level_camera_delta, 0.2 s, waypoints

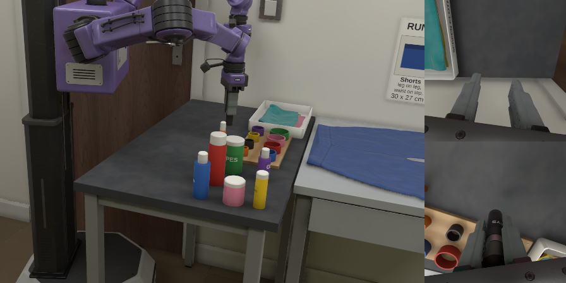R 84 411 1429, 0 100 1, -25 0 97, 22. L 108 305 1787, 0 100 0, -89 0 45, 40. Base. Camera 517, 2 34 94, 100 -7 0

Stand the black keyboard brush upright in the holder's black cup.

R532500458500502499497 L500500500 B500500500
